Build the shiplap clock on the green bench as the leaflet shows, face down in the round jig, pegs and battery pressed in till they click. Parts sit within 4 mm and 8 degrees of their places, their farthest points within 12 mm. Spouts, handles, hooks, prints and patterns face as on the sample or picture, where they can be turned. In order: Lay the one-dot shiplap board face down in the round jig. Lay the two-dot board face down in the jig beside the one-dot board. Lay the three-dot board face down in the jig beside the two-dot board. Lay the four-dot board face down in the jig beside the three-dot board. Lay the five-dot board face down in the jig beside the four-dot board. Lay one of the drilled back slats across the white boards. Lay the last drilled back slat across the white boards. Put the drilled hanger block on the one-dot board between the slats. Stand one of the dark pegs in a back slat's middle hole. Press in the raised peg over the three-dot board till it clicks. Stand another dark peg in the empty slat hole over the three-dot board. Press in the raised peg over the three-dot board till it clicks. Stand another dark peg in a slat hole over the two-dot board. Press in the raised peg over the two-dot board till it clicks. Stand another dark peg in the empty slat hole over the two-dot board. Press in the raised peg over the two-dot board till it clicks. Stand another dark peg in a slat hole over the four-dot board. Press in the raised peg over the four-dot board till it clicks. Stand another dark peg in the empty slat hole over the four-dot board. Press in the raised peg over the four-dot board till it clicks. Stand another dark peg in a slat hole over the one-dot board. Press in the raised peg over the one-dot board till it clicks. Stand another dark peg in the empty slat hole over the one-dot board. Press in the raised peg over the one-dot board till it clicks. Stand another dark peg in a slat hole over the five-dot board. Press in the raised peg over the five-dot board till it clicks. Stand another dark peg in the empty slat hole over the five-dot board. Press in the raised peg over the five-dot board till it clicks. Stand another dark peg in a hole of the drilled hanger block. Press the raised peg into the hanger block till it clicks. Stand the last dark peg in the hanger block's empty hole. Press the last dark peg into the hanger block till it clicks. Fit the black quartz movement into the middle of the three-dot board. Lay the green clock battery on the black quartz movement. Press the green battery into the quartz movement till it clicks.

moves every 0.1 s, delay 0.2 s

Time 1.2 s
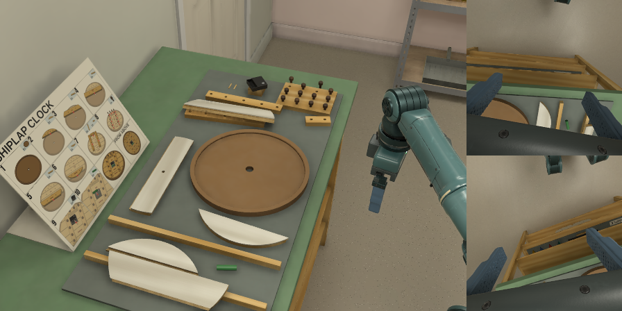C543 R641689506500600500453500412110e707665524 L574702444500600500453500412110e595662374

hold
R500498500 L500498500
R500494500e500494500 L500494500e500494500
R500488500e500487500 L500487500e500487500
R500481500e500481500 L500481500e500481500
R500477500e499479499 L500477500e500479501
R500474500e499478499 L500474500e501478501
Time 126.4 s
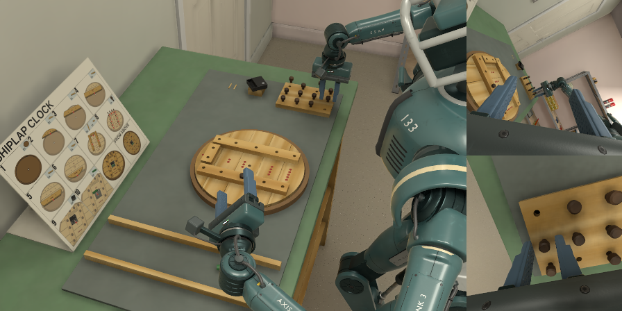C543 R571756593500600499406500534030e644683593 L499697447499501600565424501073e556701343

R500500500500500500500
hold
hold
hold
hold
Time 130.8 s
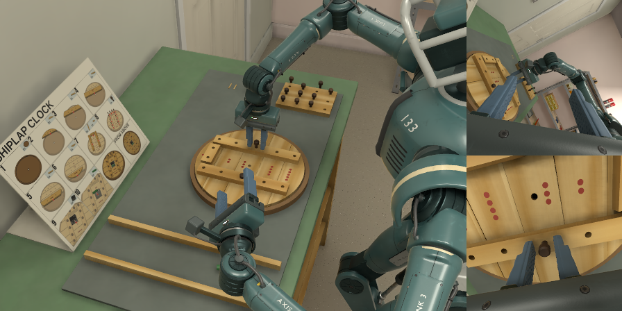C543 R514751534500600500405500533026e568673580 L499697446499501600565424501073e556701343

R500485500
R499491500
hold
hold
hold
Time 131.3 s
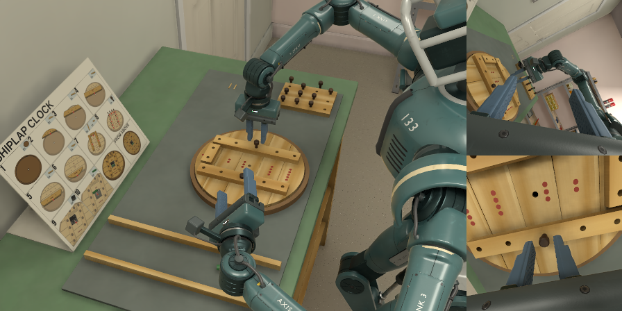C543 R514746534500600499405500533026e569670581 L499697447499501600565424501073e556700343

R501500500500500500474
hold
R500500500
hold
hold
hold
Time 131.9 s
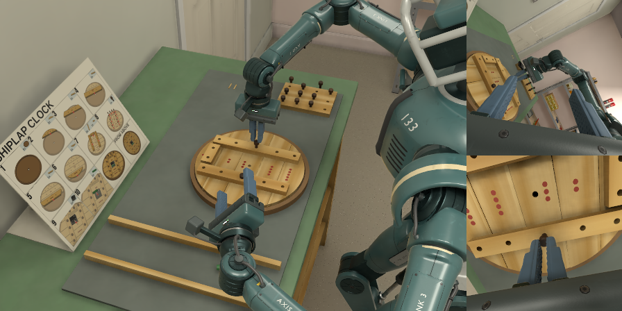C543 R514746534500600499405500533000e569670581 L499697447499501600565424501073e556700343

R500503500
R500508500
R500512500
R501515500
R501517500
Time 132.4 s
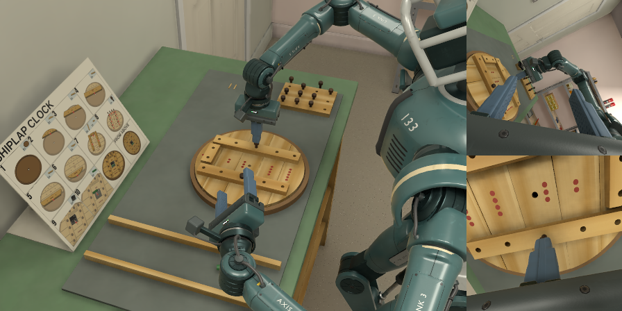C543 R514746534500600499405500533000e569671581 L499697447499501600565424501073e556700343

R501521500
R502523501
hold
R499501501500500500510
R499501501500500500505
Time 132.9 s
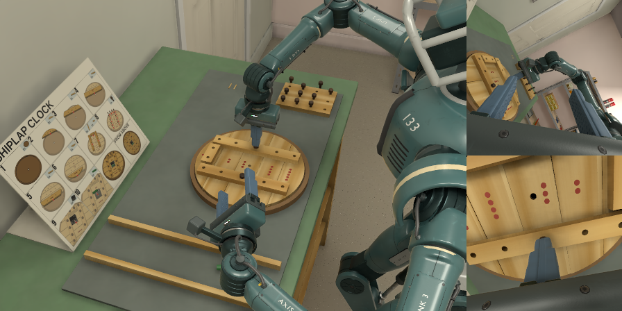C543 R514750534499600500406499533000e569672580 L499697446499500600565424501073e556700343

hold
hold
hold
R501491502
R505481506 L500501500
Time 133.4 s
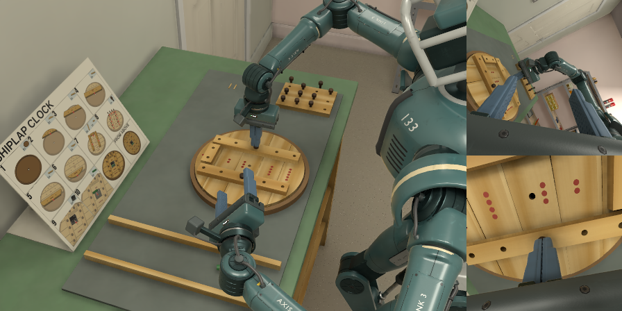C543 R513750534500600500406500533000e569672580 L499697446499501600565424501073e556700343

R517479519
R529485533500500500530
R537492542
R539497544
R540499544
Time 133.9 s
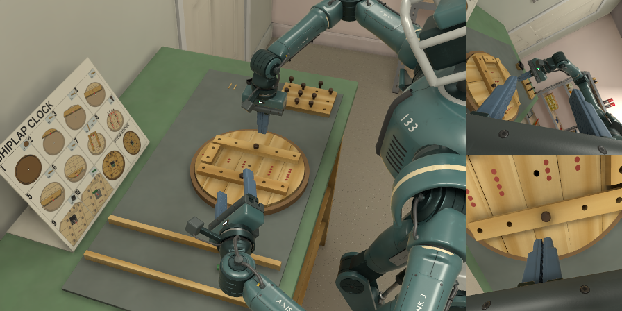C543 R520742542499600500406499533005e578670587 L499698446499500600565424501073e556700343

R539500544e554504515
R539500545
R540500545500501499500
R540500545
R539500545
